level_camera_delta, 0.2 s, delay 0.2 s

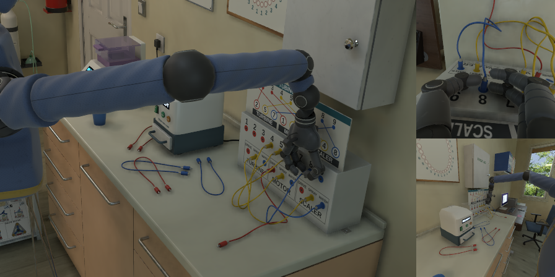R 334 847 1531, 10 99 7, -59 0 81, 13, tips 0 -19 159, 15 17 160, -15 17 160. Base. Camera 1909, 2 44 90, 100 -5 0

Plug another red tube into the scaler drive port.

R490484496500501500499t500500500i500500500m500499500 B500500500
